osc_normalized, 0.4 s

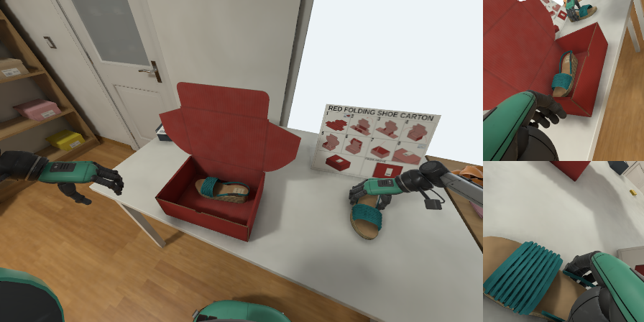R 513 -415 802, -3 -7 -100, 33 94 -8, 64, tips 15 10 125, 21 91 125, 4 87 125, -12 83 122, -28 78 109. L 340 449 962, 5 -7 -100, -51 86 -8, 66, tips 14 -6 124, 21 -87 125, 4 -87 125, -13 -88 121, -28 -89 109. Base. Head 7 39. Camera 116 11 1359, 72 10 -69, 12 -99 -1

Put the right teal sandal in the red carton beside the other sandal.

[0.000, 0.000, 0.000, 0.000, 0.000, 0.000, 0.08, 0.007, 0.147, -0.025, 0.003, -0.087, 0.000, 0.003, -0.050, -0.006, -0.001, -0.007, 0.000, -0.002, 0.065, 0.000, 0.000, 0.000, 0.000, 0.000, 0.000, 0.000, -0.38, 0.000, 0.000, 0.000, 0.000, 0.000, 0.000, 0.000, 0.000, 0.000, 0.000, 0.000, 0.000, 0.000, 0.000, 0.000, 0.000, 0.000, 0.000, 0.000, 0.000]
